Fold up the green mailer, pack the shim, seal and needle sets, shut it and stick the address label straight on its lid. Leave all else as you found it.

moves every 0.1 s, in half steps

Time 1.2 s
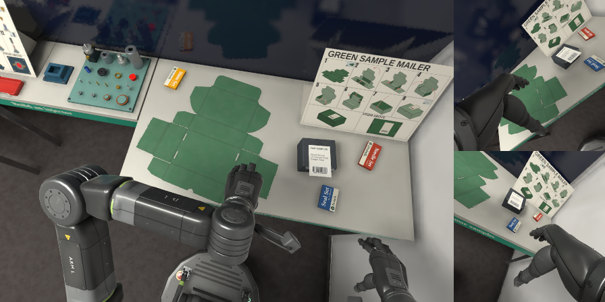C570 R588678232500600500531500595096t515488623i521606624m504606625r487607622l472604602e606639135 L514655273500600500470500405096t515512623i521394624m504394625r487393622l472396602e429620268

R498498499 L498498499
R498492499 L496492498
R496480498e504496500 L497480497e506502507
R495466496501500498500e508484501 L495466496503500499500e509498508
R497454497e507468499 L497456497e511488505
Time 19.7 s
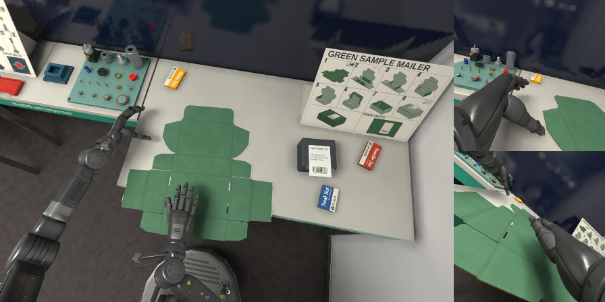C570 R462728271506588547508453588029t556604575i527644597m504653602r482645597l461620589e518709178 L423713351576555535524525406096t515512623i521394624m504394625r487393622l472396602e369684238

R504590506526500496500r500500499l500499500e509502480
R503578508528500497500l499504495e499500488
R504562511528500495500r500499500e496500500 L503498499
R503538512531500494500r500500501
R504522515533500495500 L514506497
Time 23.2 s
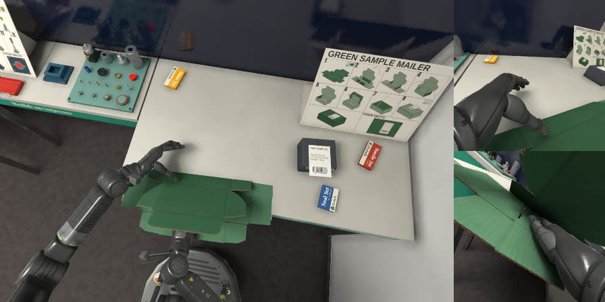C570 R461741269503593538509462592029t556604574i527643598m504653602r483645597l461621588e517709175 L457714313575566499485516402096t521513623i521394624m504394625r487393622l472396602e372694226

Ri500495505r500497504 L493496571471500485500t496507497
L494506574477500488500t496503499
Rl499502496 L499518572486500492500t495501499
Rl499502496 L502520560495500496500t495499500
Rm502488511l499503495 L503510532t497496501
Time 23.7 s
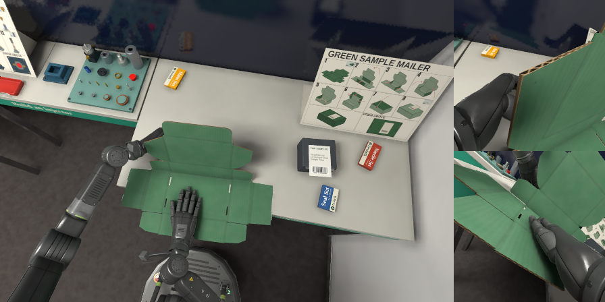C570 R461741270503593538509462592029t556604574i527642598m504653602r483644598l460621587e517709175 L456716330581557487485500401096t515518620i521394624m504394625r487393622l472396602e382687241

Ri500496505l500502497 Lt500495502
L499500502t502495502
Ri499496504r500498502
Ri499497504 Lt501499501
hold
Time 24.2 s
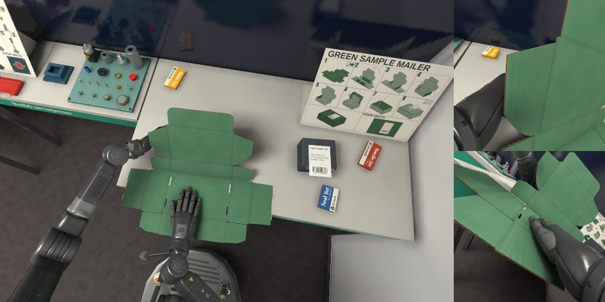C570 R461741270503593538509462592030t556604574i527643598m504653602r482645598l461621587e517709175 L456716332581557488485501401096t515512623i521394624m504394625r487393622l472396602e383686242

Rl500501499 L502500501
Ri500497503l500502498 L501502503
Ri500496504l500502497
Ri500497503l500501499
hold
Ri500498502m503489511r500498502l499500500
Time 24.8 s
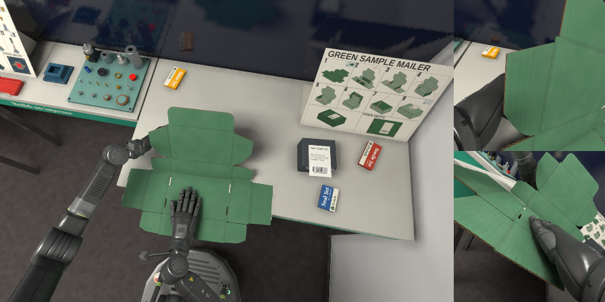C570 R461741270503592538509462592029t556604574i527643598m504653602r482644598l461623586e517709175 L456716332581557488485501401096t515512623i521394624m504394625r487393622l472396602e384686242

R502518495l499500499 L499500502
R505488498487498501500i500498501l500501499 L466500507
R509450500485494500500i500498501l500500499 L422498514
R518434504484486497500i500500498m501491508r500501500l500500499 L397498516
R529436504486476496500i500503496m499502498r500502498l500500499 L393498514
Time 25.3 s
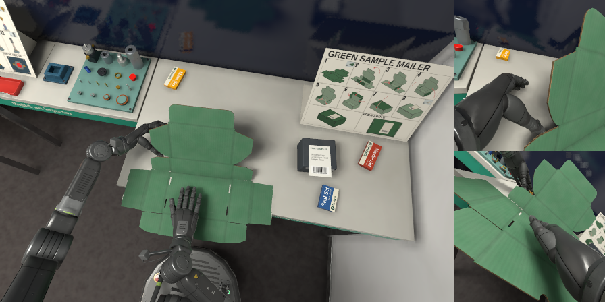C570 R464732270501595530502470595022t556604574i526639603m507642613r482644599l460622586e519709178 L439716335581557488485501401096t515512623i521394624m504394625r487393622l472396602e378685241

R536444503486470498500i500504495m498508493l500501499e569480541 L399490502501500503500
R539448502486468498500m498509491r500502497 L407480488507500505500
R536448503486468496500m499506493r500503497 L424472460512498512500
R532450501488470497500 L445464430517498516500
R534450502487470499500 L467462407519496521500
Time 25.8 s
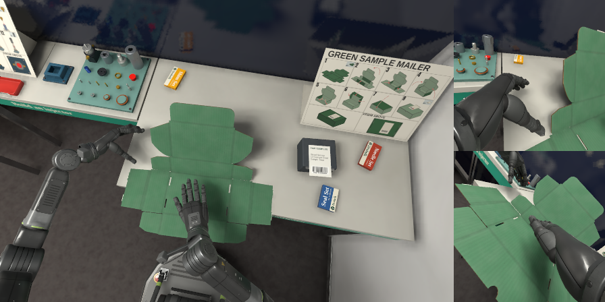C570 R473718270497598519473481594028t556604574i526640601m505653602r482645597l460623585e537702189 L418710326575566496486509401096t515512623i521394624m504394625r487393622l472396602e360685231

R537450501487470499500r500501498 L483468394519492526500
R536450503486470498500r500500499 L493472390518490528500
R536450503486470498500r500499500 L498474390517492527500
R525464502492478499500i501503496r500499501 L501480424512496518500
R511484500496490500500 L502490466505498509500
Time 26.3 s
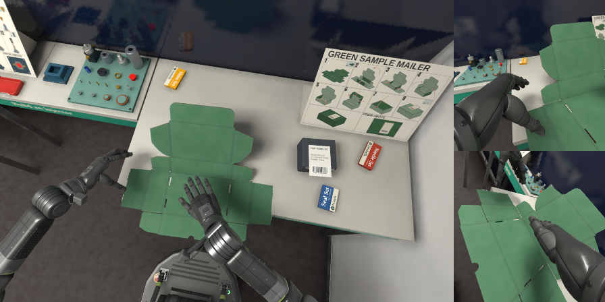C570 R481707270496600508451491587028t556604574i526640601m505653602r483645597l460623585e550691199 L415705302559580512491521403096t515512623i521394624m504394625r487393622l472396602e341682209

hold
hold
hold
Ri500503496
R503500499
R503502499 L503498499
